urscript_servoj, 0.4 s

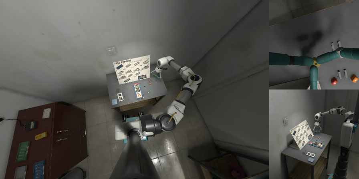R joints 92 54 -113 72 -83 68 57, 591 -369 34, 1 0 -100, -77 64 -1, 8, tips 0 -8 166, 10 5 167, -10 5 167. Torso joints 393. Base. Camera 47 -19 1073, 36 -4 -93, -14 -99 -1
servoj([1.6022, 0.9371, -1.9701, 1.2630, -1.4502, 1.1920, 1.0005])
rq_move(243)
set_thumb([0.000, -0.008, 0.166])
set_index([0.010, 0.005, 0.167])
set_middle([-0.010, 0.005, 0.167])
set_torso([0.393])
set_base([0.000, 0.000, 0.0000])

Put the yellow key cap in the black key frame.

servoj([1.6340, 0.9133, -1.9919, 1.5642, -1.5429, 1.1868, 0.4509])
rq_move(249)
set_index([0.007, 0.005, 0.166])
set_middle([-0.007, 0.005, 0.166])
set_base([0.000, 0.000, -0.0002])
